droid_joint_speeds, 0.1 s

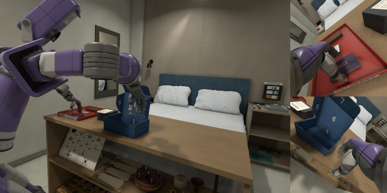R joints 146 82 -123 122 79 -55 23, 452 -295 982, -8 -3 -100, 94 34 -8, 68, tips 15 5 125, 21 88 125, 4 88 125, -12 89 122. L joints 121 83 -127 120 30 -50 85, 437 376 838, 0 0 -100, -95 -32 0, 78, tips 15 0 125, 21 -94 126, 4 -93 125, -12 -94 122. Torso joints 427. Base. Camera -109 -898 1192, 72 68 -15, 69 -72 6

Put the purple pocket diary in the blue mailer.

[0.00, 0.00, 0.00, -0.01, 0.01, 0.00, -0.01, 0.29, 0.000, 0.000, 0.000, 0.000, 0.000, 0.000, 0.000, 0.000, 0.000, 0.000, 0.000, 0.000, -0.12, -0.09, -0.03, -0.08, -0.16, 0.07, 0.17, 0.18, 0.000, 0.000, 0.000, 0.000, 0.000, 0.000, 0.000, 0.000, 0.000, 0.000, 0.000, 0.000, 0.000, 0.000, 0.000, 0.00]
